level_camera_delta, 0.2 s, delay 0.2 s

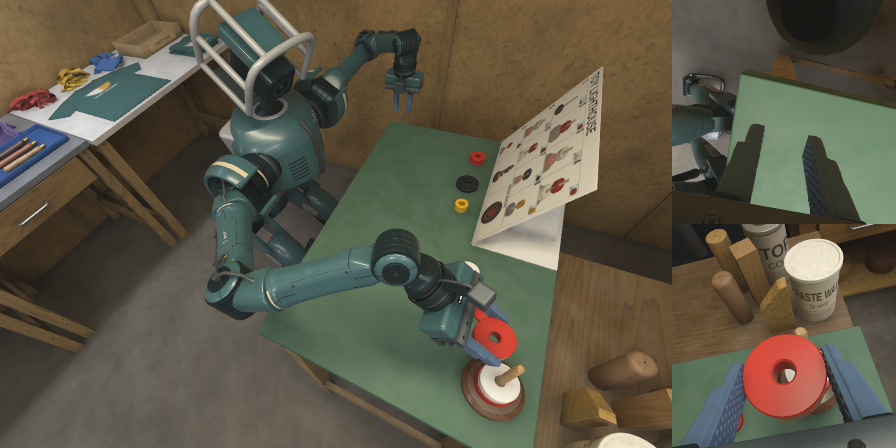R 177 505 145, 68 65 -34, -45 0 -89, 58. L 146 625 941, 0 100 1, 89 1 -46, 32. Base. Camera 1506, -10 79 60, 99 13 0

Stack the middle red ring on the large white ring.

R532506467499502499494 L500500500 B500500500
